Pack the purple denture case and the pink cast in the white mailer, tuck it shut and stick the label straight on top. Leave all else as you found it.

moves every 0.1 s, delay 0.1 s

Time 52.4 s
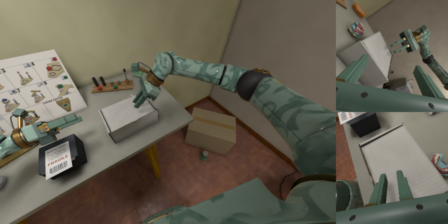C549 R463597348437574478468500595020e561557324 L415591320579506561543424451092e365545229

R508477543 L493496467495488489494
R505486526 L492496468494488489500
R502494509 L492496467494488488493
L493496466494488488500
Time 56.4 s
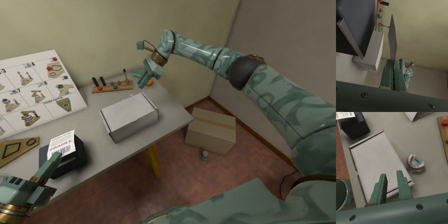C549 R466588364437574478468500595020e553549326 L414596292521500598500400500000e364551197

L536499537e505525553
L536500537e509523552
L536500538
L536499538
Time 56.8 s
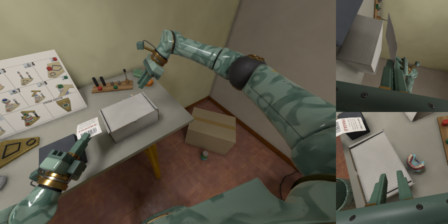C549 R466588364437574478468500595020e553549326 L430596309520500598500400500000e366562219

R498501498500500500490 L536500538500499500500
R485509490 L536500537e525516547
R471519482500500500484 L535500536499499500500
R464523479 L531503534497499498500
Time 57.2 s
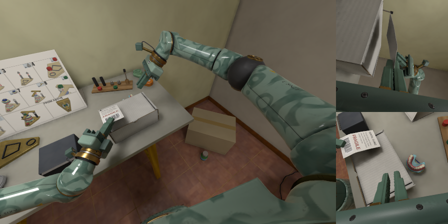C549 R463590363437574478468500595010e551550325 L446596326519500598500400500000e375571240

R465522479 L525508528494500496500
R471521482 L515513516489500493500
R478519487 L506515506487500491500e504497508
R487511493 L501511500491500494500
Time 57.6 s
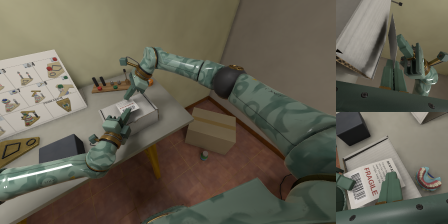C549 R449600354437574478467500595000e542556323 L457599338519508598494401509000e385574252

hold
hold
R501499499
hold
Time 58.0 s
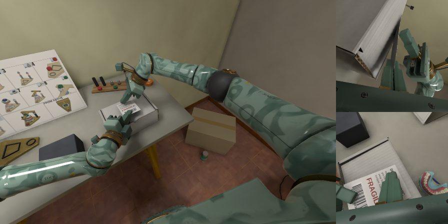C549 R445603353437574478468500595000e539558322 L457602338520515597489402517000e385574253

R500500500
R500502500
R500504499
R501505499
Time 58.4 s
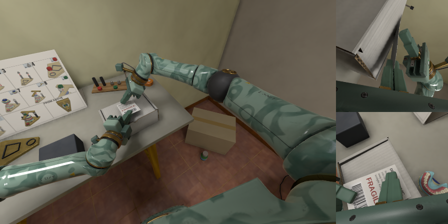C549 R445603353437574478468500595000e539558322 L457602338520515597489402517000e385573253

R501505500
R500505500
R500505499
R500499499
